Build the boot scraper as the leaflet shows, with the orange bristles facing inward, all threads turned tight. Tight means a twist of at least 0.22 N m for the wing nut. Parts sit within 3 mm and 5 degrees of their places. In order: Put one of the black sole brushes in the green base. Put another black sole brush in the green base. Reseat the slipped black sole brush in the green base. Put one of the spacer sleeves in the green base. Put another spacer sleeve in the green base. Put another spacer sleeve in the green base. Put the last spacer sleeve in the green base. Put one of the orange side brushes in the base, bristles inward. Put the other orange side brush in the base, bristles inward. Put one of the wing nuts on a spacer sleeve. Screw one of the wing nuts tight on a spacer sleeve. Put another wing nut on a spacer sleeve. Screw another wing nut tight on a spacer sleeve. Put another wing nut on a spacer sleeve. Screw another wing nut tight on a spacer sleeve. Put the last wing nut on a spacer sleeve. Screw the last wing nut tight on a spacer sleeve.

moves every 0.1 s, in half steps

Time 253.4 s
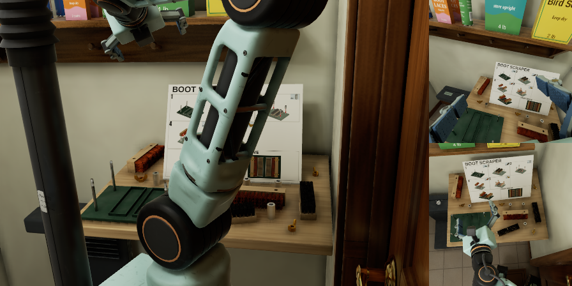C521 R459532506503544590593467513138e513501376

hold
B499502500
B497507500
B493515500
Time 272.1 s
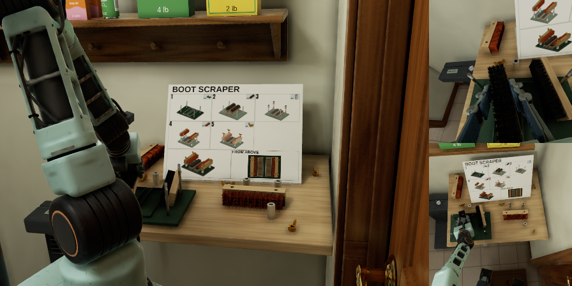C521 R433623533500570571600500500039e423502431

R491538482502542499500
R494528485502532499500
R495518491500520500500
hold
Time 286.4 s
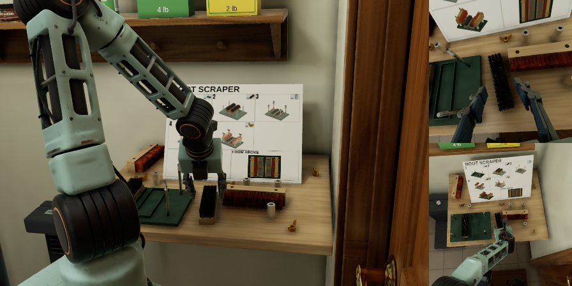C521 R486626508503585553600500494061e431504439

hold
R500500500
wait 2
R501528504
R502554508
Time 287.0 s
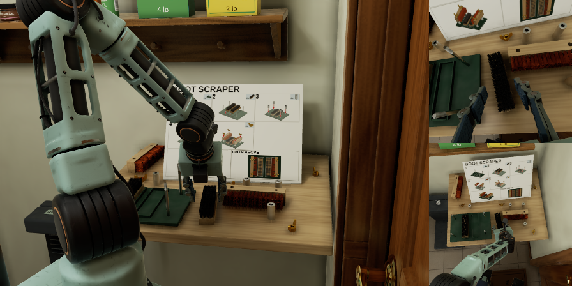C521 R486628508503585553600500495061e431506442

R505556509500502500500
R502540508e491534547
R501520504e491522526
hold
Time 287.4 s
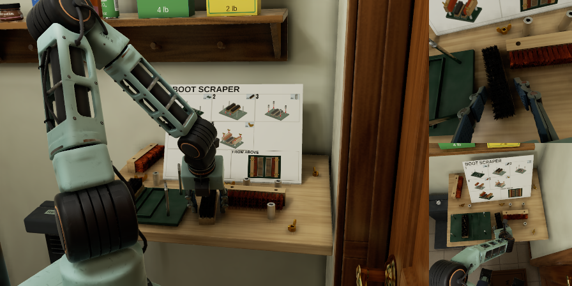C521 R487638510503585553600500494061e430513453

hold
R498498501500500500467
hold
R500500500
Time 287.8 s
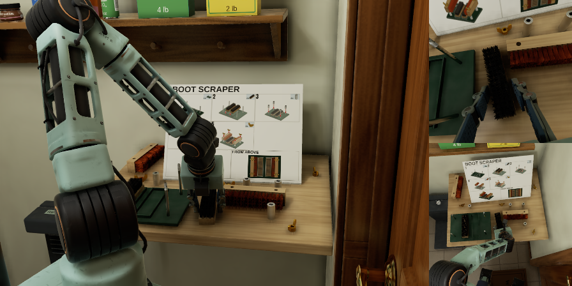C521 R487637510503585553600500494043e429513452

hold
hold
hold
hold
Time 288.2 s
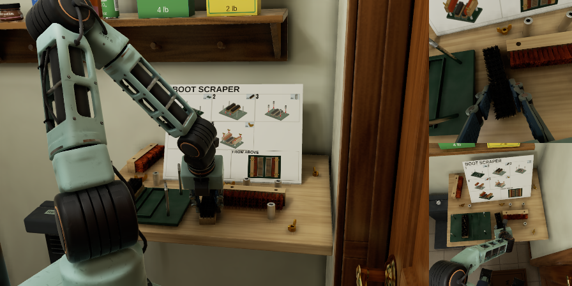C521 R487637510503585553600500494039e429513452

hold
R502462508498500501500
R505422515496498501500e509452433
R511396530496496499500e501458433
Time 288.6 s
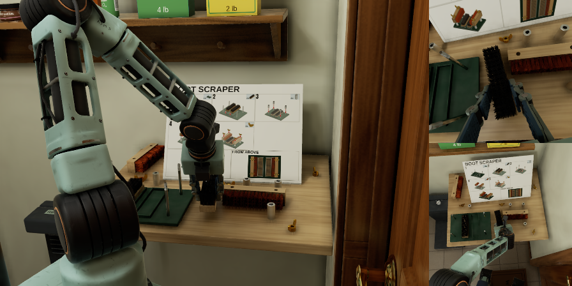C521 R487626512502586551600500495039e430508445

R515386545494496500500e488476453
R517384549491498498500e479494479
R519382549493498498500e480502495
R513382550495496497500e485508505
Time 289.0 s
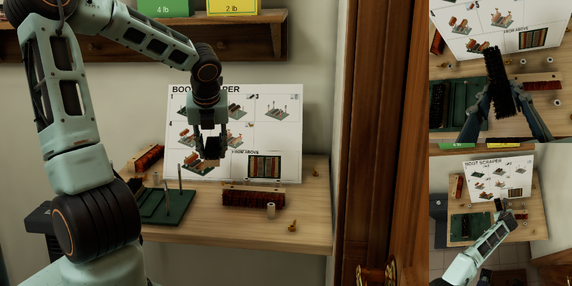C521 R491600523502589546600499498039e427505439

R502390549496496499500
R468428541504500499500
R431476529512506499500
R404522514512510499500
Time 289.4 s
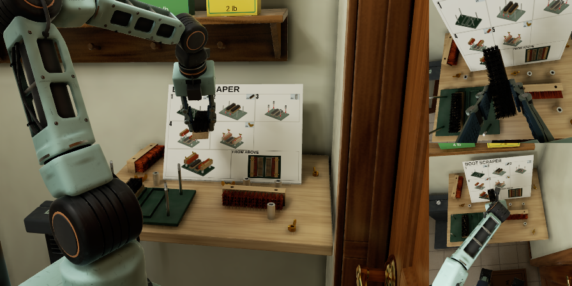C521 R481588530504587549600498496039e421506436

R395556506507510502500
R394574500504512505500
R398578495500512508500
R409582483500512506500e446524487
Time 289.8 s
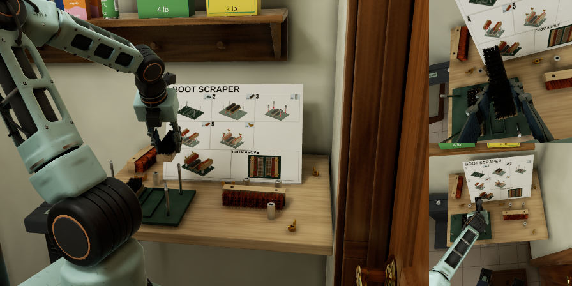C521 R458604530505586550599502486039e408509430

R423590471501510502500e454520484
R440592459502506499500e476508482
R463584452504504499500e494498487
R481566456503502497500e502494493
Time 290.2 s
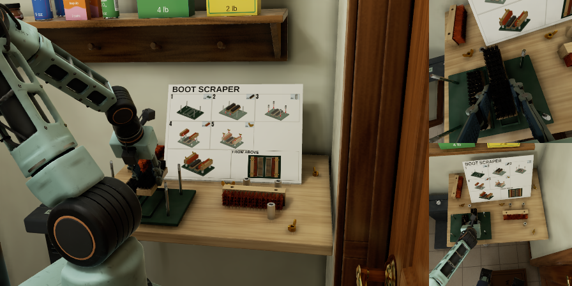C521 R447624521509585552598501481039e402511427

R490546465
R497522482
R500506494
hold
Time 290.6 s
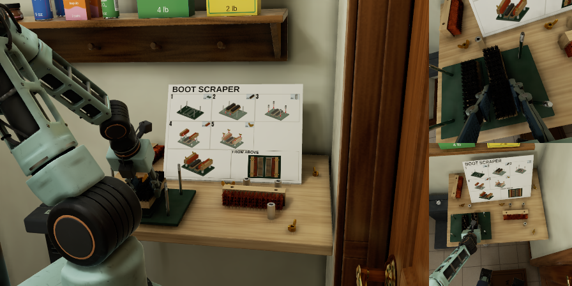C521 R446628518509585552598501481039e402511427

R500498500500502500500
hold
hold
R498514499
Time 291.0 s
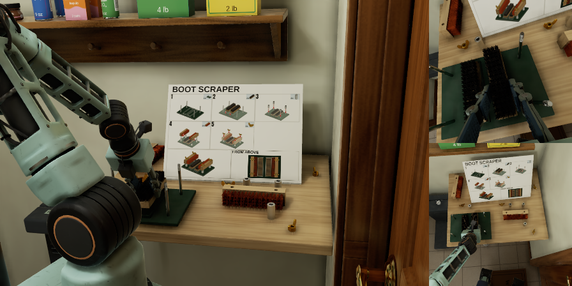C521 R446628518510585552598501481039e402511427

R495526497
R497526497
R499518498
R500510500498500501500
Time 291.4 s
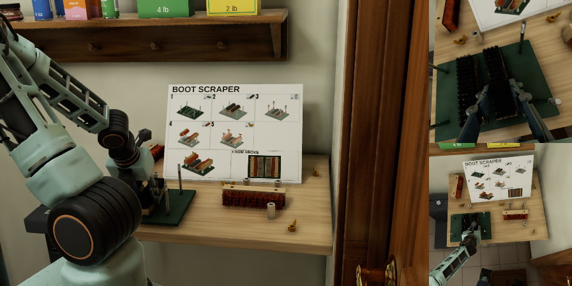C521 R446633517510585552598500480039e399514430

hold
hold
R500500500500500500510
R500500500500500500506
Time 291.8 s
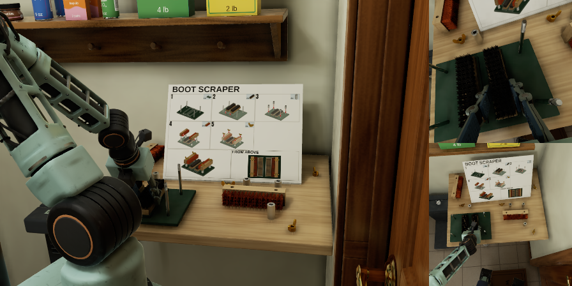C521 R446634517510585551598500480042e399514431

hold
hold
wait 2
Re483512499
Re460530499
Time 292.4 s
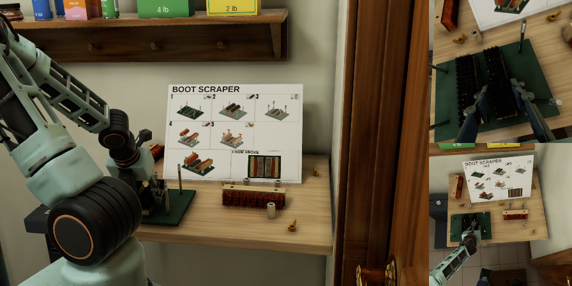C521 R446634517510585551598500480045e398515431

Re448544499
Re444550500
Re446554499
Re448558501
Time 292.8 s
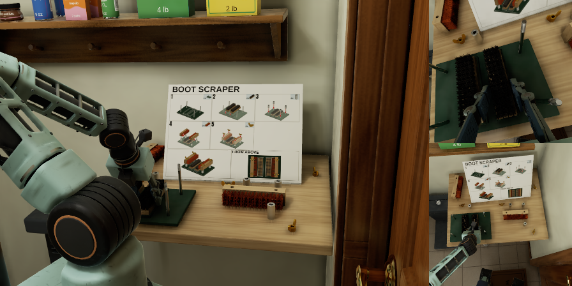C521 R446634517510585551598500481045e386525430

Re450562500
Re467544501
hold
hold
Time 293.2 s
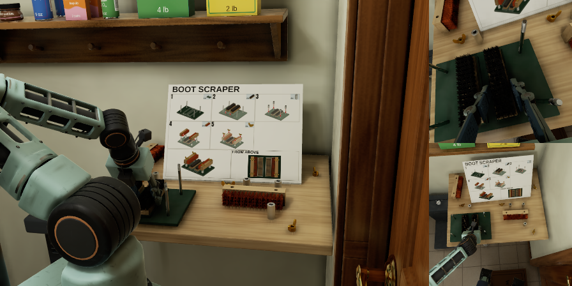C521 R445634517510585551598500481045e379534431

R500494500
R501464496502502501500
R506436492e525444459
R539434499504502499500e547436484
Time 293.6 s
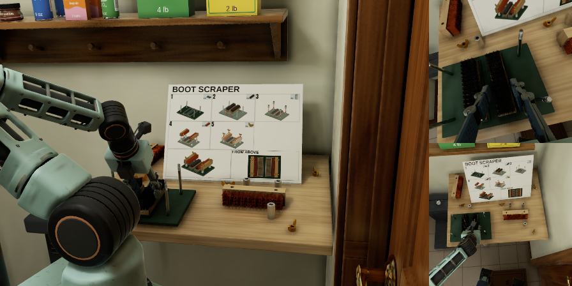C521 R446626516510585552598501480045e382528426

R577448515506502498500e554452522
R604470521508504498500e554474557
R617484522510504497500e558488577
R621492523510504497500e564496583
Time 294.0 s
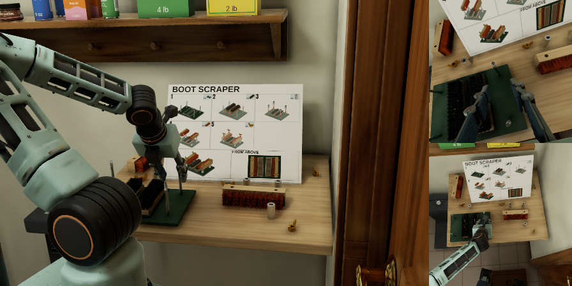C521 R467618520512581557598501478045e394521436

R621494523510504497500e569502584
R621494523510504497500e572508583
R621496521510504497500e575514578
R621498521510504497500e580520574
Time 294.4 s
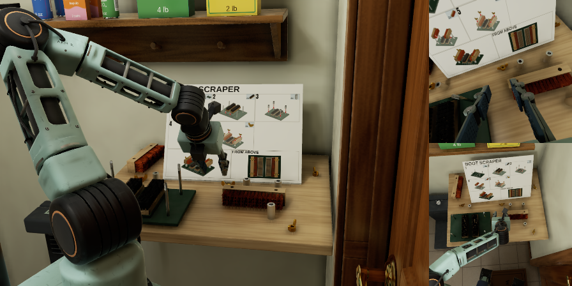C521 R494617525515577562597501475045e411522454

R619498521510504497497e583522569
R621502523510504497500e586528566
R619508521510504497500e588536559
R608520518510504497500e580542553
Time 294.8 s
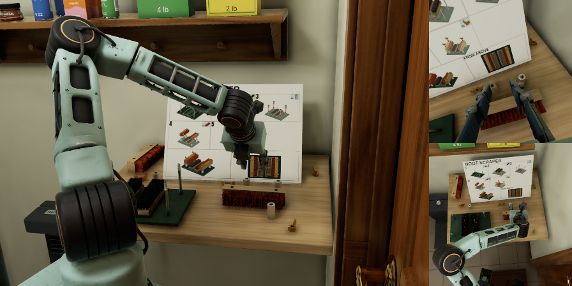C521 R521618530518573566596501473042e430529469

R588532516507504496500
R553540511505504496500
R522540504504504499500
R502524501
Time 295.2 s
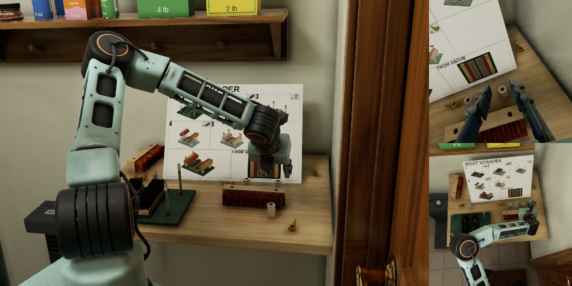C521 R534626532520570569596501471042e442537476

hold
hold
hold
hold
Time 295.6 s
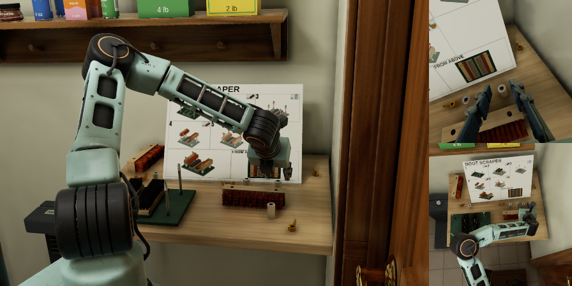C521 R534627532521569569596501471042e442537477

hold
R502526508
R506552513
R506554515
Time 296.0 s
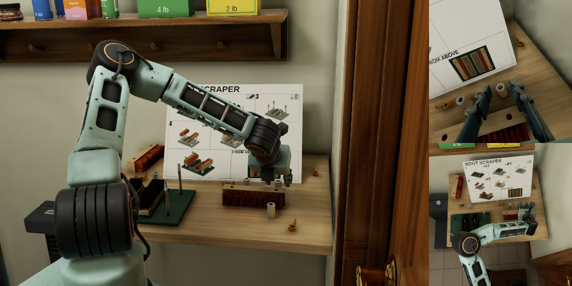C521 R534633534520570569596501471042e443541479

R505538509
R501520504
hold
hold
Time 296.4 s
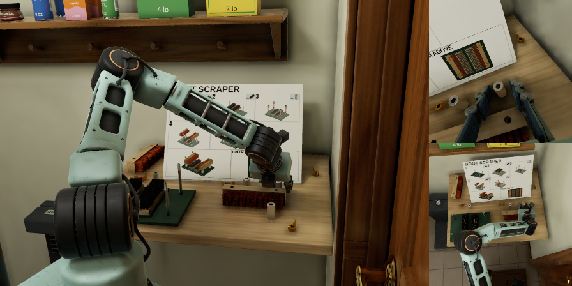C521 R535638535521569569596501471042e445545481

R500500500499500498467
hold
hold
hold
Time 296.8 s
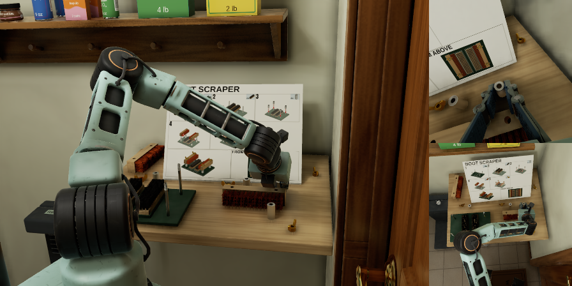C521 R535638535521569569596500471019e444545481

hold
hold
hold
hold
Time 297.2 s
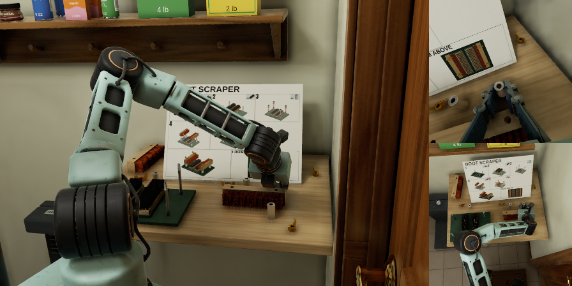C521 R535638535521569569596500471019e444545481

R487472500500496500500
R468444499500492500500e475462478
R435438498501484502500e460454472
R406448500501476502500
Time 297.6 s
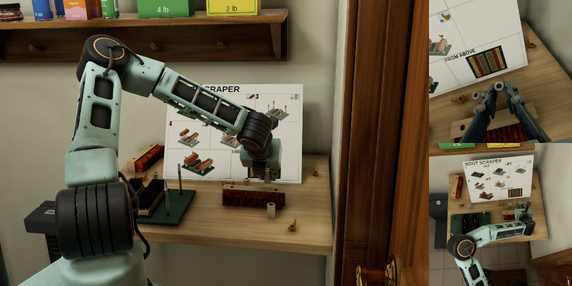C521 R527629535516569570597500477019e439538477

R394452500500472500500
R392452501500470500500
R392454501501470502500e453456453
R391454499501470502500e452460450
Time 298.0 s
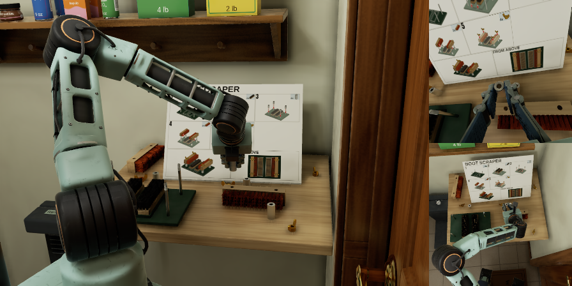C521 R501617535500569572600500500019e428527467

R391454499500470500500e455460447
R394456500500470500500e461460445
R400462500501472502500e469466451
R408470500501474502500e475474457
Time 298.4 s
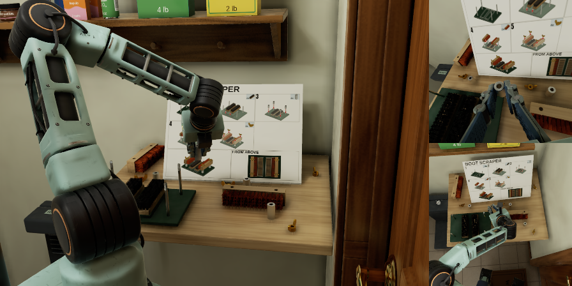C521 R481608534486569571598500519019e418519455

R435488500501478502500
R460504499500484500500
R482508501500490500500
hold
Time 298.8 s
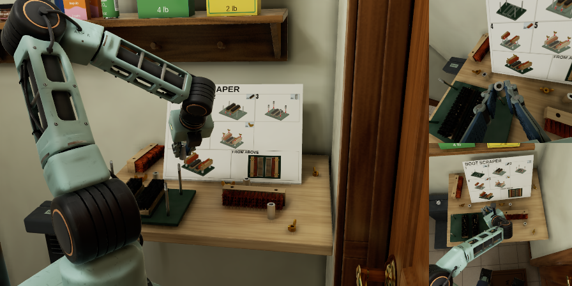C521 R470608534477569569595500531019e417517452

hold
hold
R488506495
R479514492
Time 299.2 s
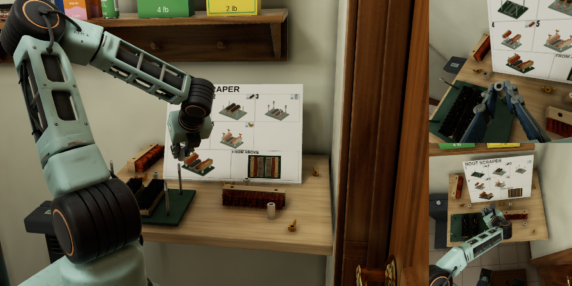C521 R469609534477569569595500531019e416517452

R483518492
R495520497
R500524500
R500532500
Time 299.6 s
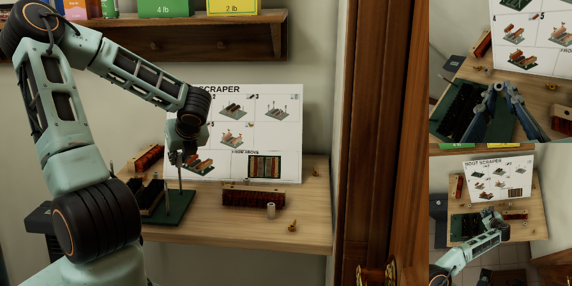C521 R467613533477569569595500531019e415519453

R500554500499500498500e496534535
R502572499e497546547
R500574500e501546546
R502562499e503540539
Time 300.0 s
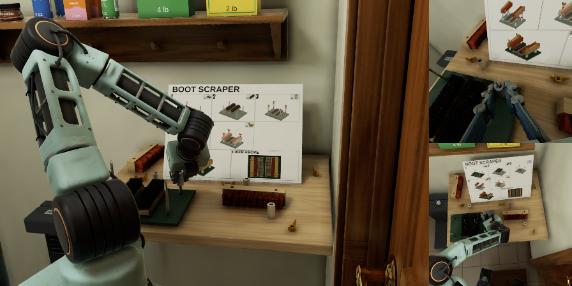C521 R467629533478569569595499531019e415527462

R500546500
R500532500
hold
R500504500
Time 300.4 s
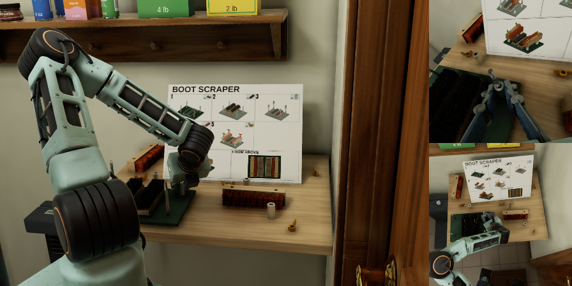C521 R467634533478569569595499531019e416532466

hold
hold
R500500500500500500513
hold
hold
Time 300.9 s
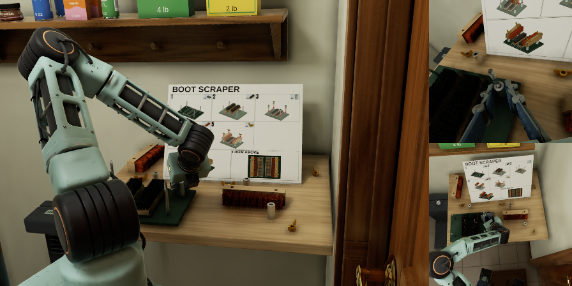C521 R467634533478569569595499531027e416532466

hold
hold
hold
R506472477500502500500
R516442456500504500504
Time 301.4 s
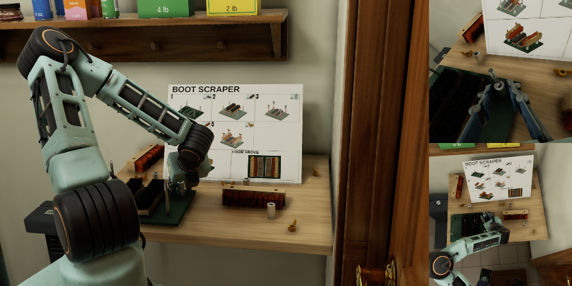C521 R468632532478569569595499531032e416530465

R531424441498510501500e501438441
R548428444494518500505e500444442
R577458477492522500500e518476484
R605492517492524500500e539514534
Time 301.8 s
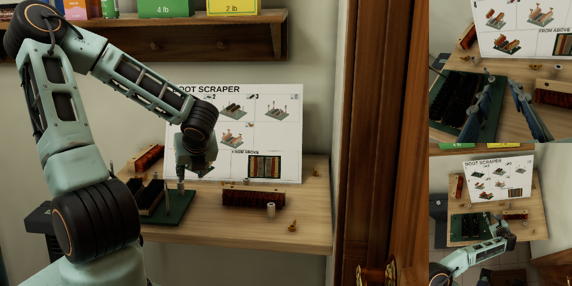C521 R479618522487572569598500519038e418520455

R615518545492524500500e550538563
R611524551494522500504e553548566
R601526552495518497500e550550558
R587526547497516497500e545546547
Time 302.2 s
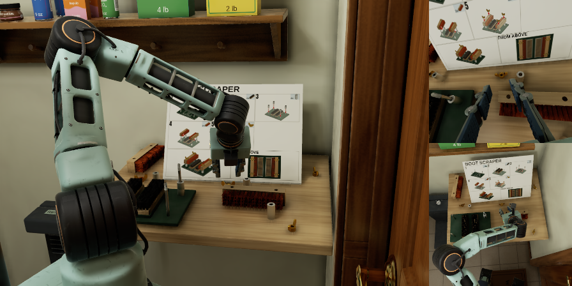C521 R503623532497576565600501504042e429529469

R565520537498514499500e533536534
R545514526499510498500
R523508514
hold
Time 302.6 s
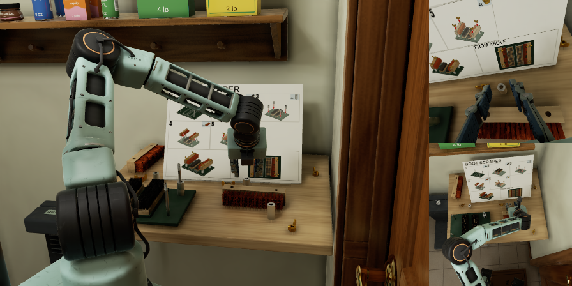C521 R513626538502576564600500497042e435535474

hold
R498500501500500500500
hold
R500504500
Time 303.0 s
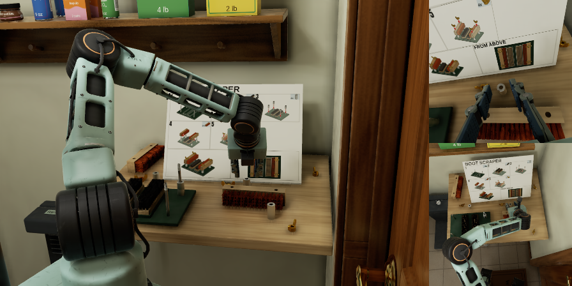C521 R513627538502576565600500497042e435535474

R500526506
R498548515
R499550517
R501538512
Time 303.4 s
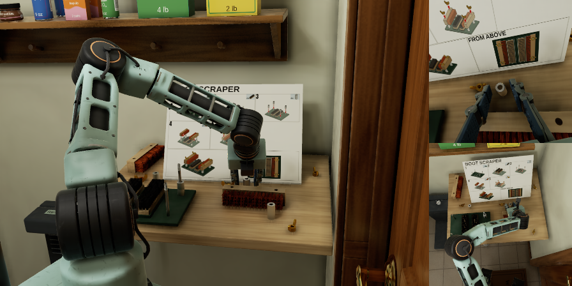C521 R513636541502576565600500497042e437540477

R502520506
hold
hold
R500500500500500500467
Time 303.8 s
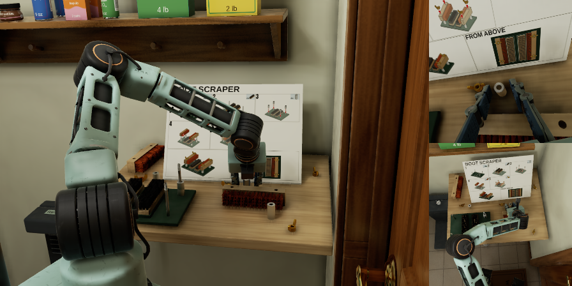C521 R513637541502576565600500497042e437541478

R500500500
hold
hold
hold
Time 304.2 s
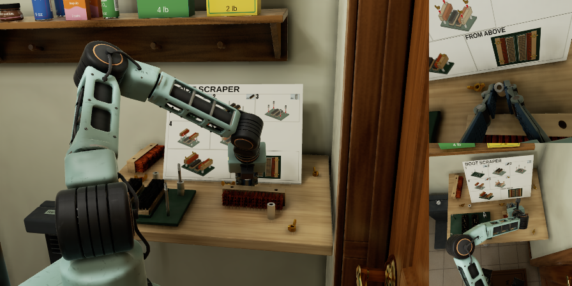C521 R513637541502576565600500497018e437541478

hold
hold
hold
R500464500500498500500e493484492
